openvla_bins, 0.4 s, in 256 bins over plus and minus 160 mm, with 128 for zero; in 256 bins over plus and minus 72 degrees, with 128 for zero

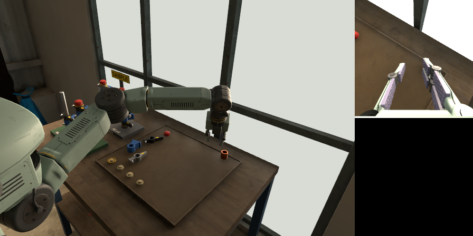R 157 86 958, 5 61 79, 98 11 -15, 41. Base. Camera 1443, 2 -88 -47

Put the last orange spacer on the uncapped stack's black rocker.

159 141 127 129 130 129 88 128 128 128
